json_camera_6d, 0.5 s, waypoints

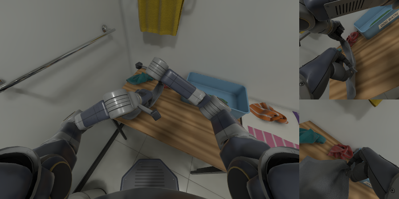R 78 -103 605, 6 51 86, 44 -79 43, 0, tips 14 37 122, 16 57 124, 7 45 62, -10 43 56, -22 42 51. L -10 33 499, 6 51 86, -45 78 -43, 0, tips 15 -39 123, 16 -56 125, 7 -45 62, -10 -43 56, -22 -42 51. Base. Head 0 52. Camera 617, 0 -61 -79
{"right": {"position": [0.078, -0.103, 0.605], "rotation": [-0.894, -0.354, 0.275, 0.444, -0.786, 0.431], "gripper": 0.000, "thumb": [0.014, 0.037, 0.122], "index": [0.016, 0.057, 0.124], "middle": [0.007, 0.045, 0.062], "ring": [-0.010, 0.043, 0.056], "little": [-0.022, 0.042, 0.051]}, "left": {"position": [-0.010, 0.033, 0.499], "rotation": [0.893, 0.358, -0.273, -0.447, 0.783, -0.433], "gripper": 0.000, "thumb": [0.015, -0.039, 0.123], "index": [0.016, -0.056, 0.125], "middle": [0.007, -0.045, 0.062], "ring": [-0.010, -0.043, 0.056], "little": [-0.022, -0.042, 0.051]}, "base": [0.000, 0.000, 0.000], "head": [0.000, 0.908]}

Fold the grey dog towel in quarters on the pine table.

{"right": {"position": [0.120, -0.130, 0.539], "rotation": [-0.899, -0.346, 0.269, 0.429, -0.822, 0.374], "gripper": 0.000, "thumb": [0.016, 0.043, 0.121], "index": [0.017, 0.051, 0.122], "middle": [0.006, 0.045, 0.063], "ring": [-0.011, 0.043, 0.056], "little": [-0.022, 0.041, 0.051]}, "left": {"position": [0.035, 0.007, 0.432], "rotation": [0.897, 0.348, -0.272, -0.432, 0.820, -0.375], "gripper": 0.000, "thumb": [0.016, -0.047, 0.120], "index": [0.018, -0.047, 0.121], "middle": [0.007, -0.045, 0.063], "ring": [-0.010, -0.043, 0.056], "little": [-0.021, -0.041, 0.052]}, "base": [0.000, 0.000, 0.000], "head": [0.001, 0.908]}
